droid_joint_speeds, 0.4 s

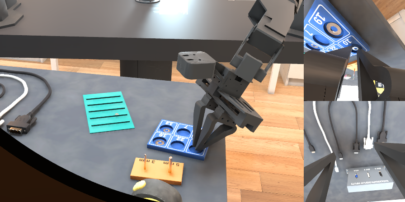R joints 17 18 84 2 79 17, 481 -338 181, -2 2 -100, 1 100 2, 66. L joints 29 59 46 24 54 -52, 594 92 22, 15 -46 -87, 95 32 0, 9. Camera 1110 1 396, -87 2 -49, 0 100 3

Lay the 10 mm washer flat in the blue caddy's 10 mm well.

[0.00, 0.00, 0.00, 0.00, 0.00, 0.00, 0.00, 0.00, 0.00, -0.01, 0.00, 0.00, 0.00, 0.64]
